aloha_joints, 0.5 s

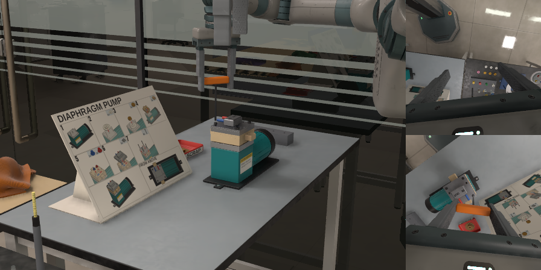R joints 85 44 -77 113 -90 100 -57, 558 -214 293, 0 0 -100, 82 58 0, 79. L joints 8 122 13 116 128 -94 29, 377 461 532, 0 0 -100, 0 100 0, 128. Torso joints 799. Base. Camera 198 1347 640, 24 -93 -30, -97 -25 0
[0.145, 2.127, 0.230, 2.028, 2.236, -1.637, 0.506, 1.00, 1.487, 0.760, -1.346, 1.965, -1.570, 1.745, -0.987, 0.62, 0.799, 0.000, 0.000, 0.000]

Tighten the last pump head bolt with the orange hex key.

[0.145, 2.141, 0.241, 2.007, 2.253, -1.652, 0.495, 1.00, 1.517, 0.757, -1.357, 1.960, -1.549, 1.749, -2.260, 0.54, 0.789, 0.000, 0.000, 0.000]
